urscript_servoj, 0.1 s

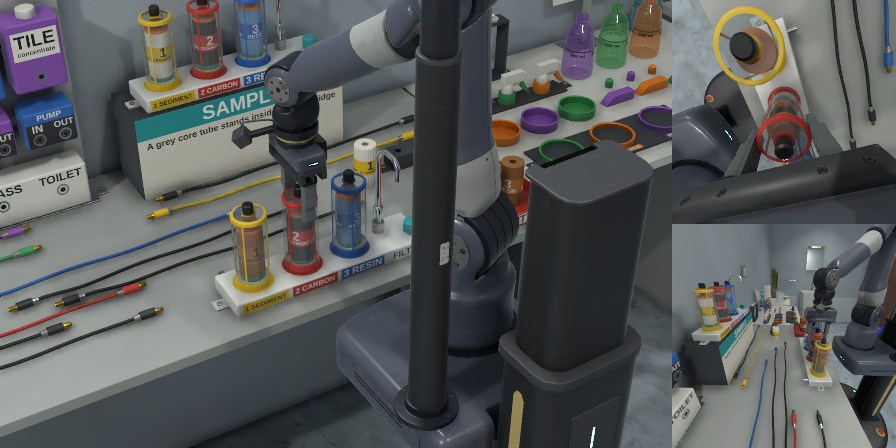R joints -24 11 112 0 57 117, 337 126 946, 0 0 -100, 100 -6 0, 57. Torso joints 461. Base. Camera -965 821 1949, 70 -41 -58, -52 -86 -2
servoj([-0.4227, 0.1912, 1.9611, 0.0011, 0.9893, 2.0483])
rq_move(123)
set_torso([0.461])
set_base([0.000, 0.000, 0.0000])

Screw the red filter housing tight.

servoj([-0.4196, 0.1917, 1.9620, 0.0006, 0.9886, 2.5292])
rq_move(145)
set_base([0.000, 0.000, -0.0002])
